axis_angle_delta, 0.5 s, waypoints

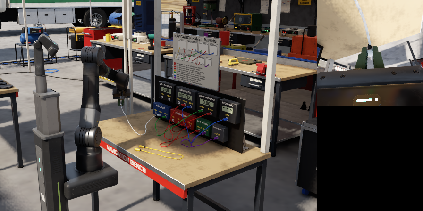R 468 337 174, 20 47 -86, -92 40 0, 12. Base. Camera -794 -1802 878, 57 77 -28, 81 -59 0

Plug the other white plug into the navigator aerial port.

position: 8.8 -12.9 3.0; rotation: -0.01 0.00 -1.00 35.5; gripper: 0.0
